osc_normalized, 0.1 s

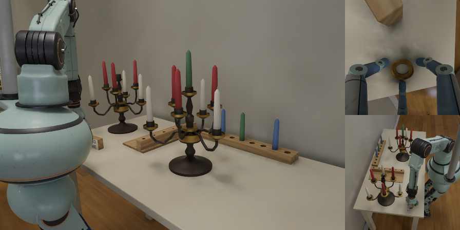R 210 359 735, 0 0 -100, -68 73 0, 67, tips 0 -41 146, 36 21 147, -36 21 146. Base. Camera -286 -898 1172, 65 71 -26, 73 -68 -3

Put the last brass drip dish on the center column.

[0.001, 0.002, 0.000, 0.000, 0.000, 0.000, 0.06, 0.000, 0.000, 0.000, 0.000, 0.000, 0.000, 0.000, 0.000, 0.000, 0.000, 0.000, 0.000]
